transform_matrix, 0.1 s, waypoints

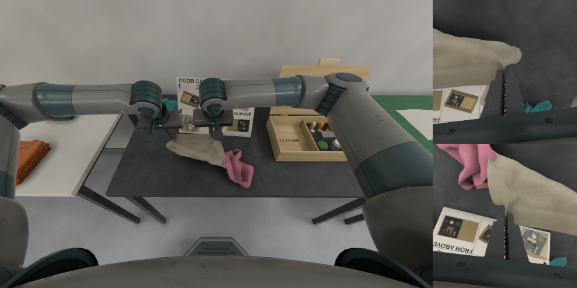R 562 12 195, 32 0 -95, -4 100 -1, 3. L 552 183 195, 33 1 -95, -5 100 0, 3. Base. Head 0 52. Camera 131 1 681, 61 0 -79, 0 -100 0
right matrix: -0.947 -0.040 0.320 0.562 -0.041 0.999 0.005 0.012 -0.320 -0.008 -0.947 0.195; gripper: 0.003
left matrix: -0.944 -0.051 0.326 0.552 -0.049 0.999 0.013 0.183 -0.326 -0.003 -0.945 0.195; gripper: 0.003
base: 0.000 0.000 0.000
head: 0.000 0.906

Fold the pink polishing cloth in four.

right matrix: -0.925 -0.020 0.379 0.518 -0.021 1.000 0.001 0.047 -0.379 -0.007 -0.925 0.245; gripper: 0.006
left matrix: -0.933 -0.033 0.358 0.512 -0.030 0.999 0.015 0.217 -0.358 0.003 -0.934 0.245; gripper: 0.006
head: 0.003 0.906
